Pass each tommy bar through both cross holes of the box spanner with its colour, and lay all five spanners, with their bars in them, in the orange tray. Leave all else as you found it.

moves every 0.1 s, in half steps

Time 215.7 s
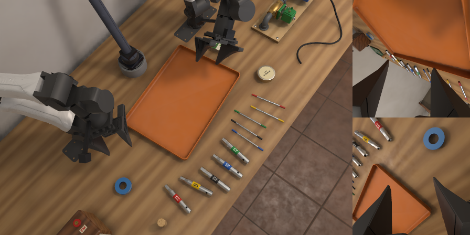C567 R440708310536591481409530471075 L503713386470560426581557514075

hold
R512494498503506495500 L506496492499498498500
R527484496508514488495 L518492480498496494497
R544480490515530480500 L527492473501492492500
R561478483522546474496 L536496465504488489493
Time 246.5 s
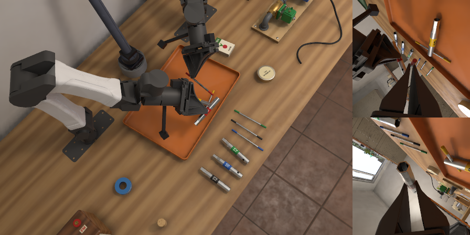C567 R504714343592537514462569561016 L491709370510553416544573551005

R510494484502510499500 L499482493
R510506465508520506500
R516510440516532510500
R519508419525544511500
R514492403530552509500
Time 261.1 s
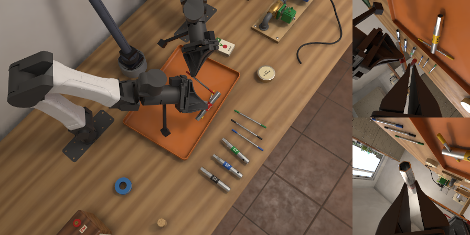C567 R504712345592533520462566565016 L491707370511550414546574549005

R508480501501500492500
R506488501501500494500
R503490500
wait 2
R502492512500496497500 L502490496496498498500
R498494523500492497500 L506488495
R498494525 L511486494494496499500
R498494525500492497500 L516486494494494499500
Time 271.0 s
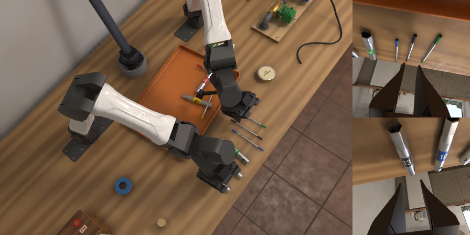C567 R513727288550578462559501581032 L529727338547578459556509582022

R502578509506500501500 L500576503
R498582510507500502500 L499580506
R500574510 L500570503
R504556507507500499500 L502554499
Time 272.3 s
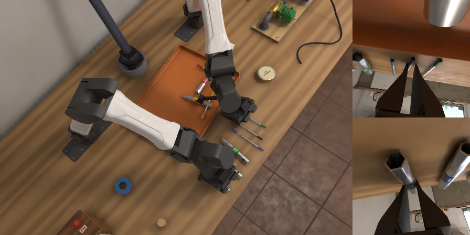C567 R513737289550578462559501581017 L530737339546578458557510581012

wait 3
R501486514503500497500 L490492498500502503500
R502444522501498494500 L488456492493500501500
R486424540500488497500 L485434494493498498500
R471412563498474501500 L482418507
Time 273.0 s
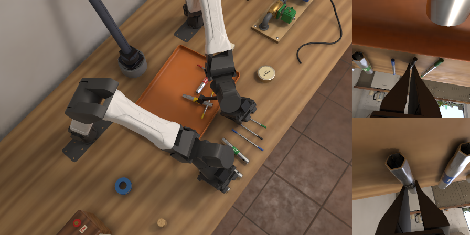C567 R513736290550578463559501581016 L529736338546578458557510581005

R483398584491454489500 L465414529495500504500
R499406599486438480500 L447414552492502509500
R501434611483424480500 L435418566483504514500
R509456615481418480500 L424434584474506519500
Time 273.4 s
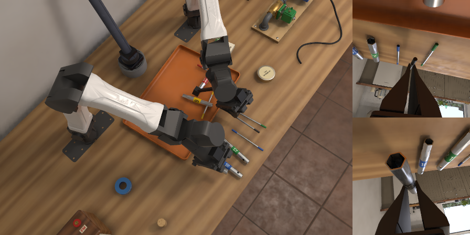C567 R511723301561574470541502591016 L524725342545577454558514580005

R516462617479414478500 L414454597475510523500
R519456617478412477500 L410462598473510524500
R523448619479412471500 L408466599475510526500
R523442619479410471500 L406470606478508526500
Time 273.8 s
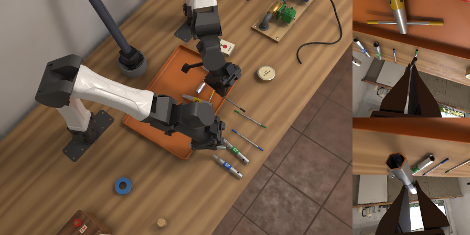C567 R510723315570571487510507599016 L515721357537577448559523577005

R518444622480410470500 L407472610479508528500
R514446624479410471500 L410474611479508528500
R506452627480410472500 L409480601482508528500
R499454628480412472500 L411488581484508528500
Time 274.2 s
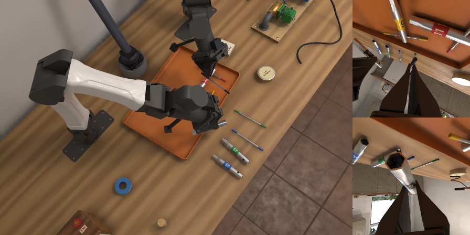C567 R512718331576564510473516595016 L503715372527572436560539570005

R494460624483416473500 L422500538486504524500
R487466617485422476500 L439510501490500519509
R476480597487434485500 L456516482493496514500
R470490571491450492500 L471510474492494509500
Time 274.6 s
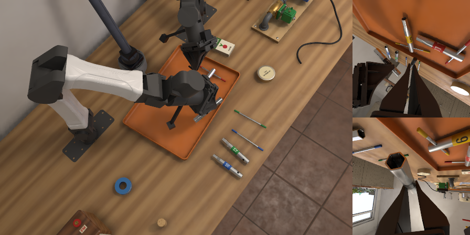C567 R510716349572560535441526576016 L491713378517570430558550564005

R480492542493468495500 L484496477491496508500
R494490518496484495500 L493484485491498505500
R499490506
R501488504499496496500 L499486493
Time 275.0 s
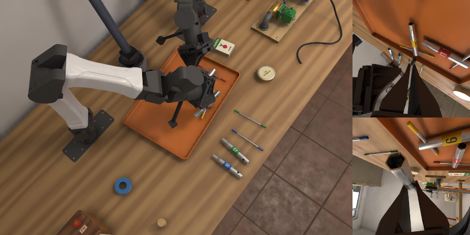C567 R509715353569560541433529569016 L489713376516569429557553563005

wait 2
R499492511503498497500 L503484487492500496500
R500494518506500501500 L507482484489500493500
R498494523507500502500 L512480483488500492500
R498494525508500501500 L513480481
hold
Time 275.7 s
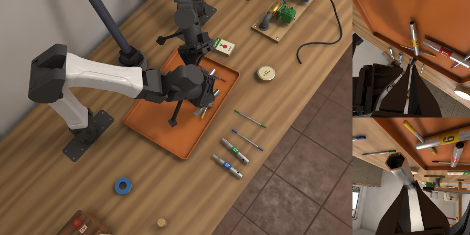C567 R509715355568560542433528569016 L490713375516568428557553563005

hold
R501494507 L505490493495498497500
R503494503502500499500 L502494499497498500500
R504494502 L502496499
L502496499
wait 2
R504492502502496496500 L507494496497494500500
R504490499503494495500 L509492495496490501500
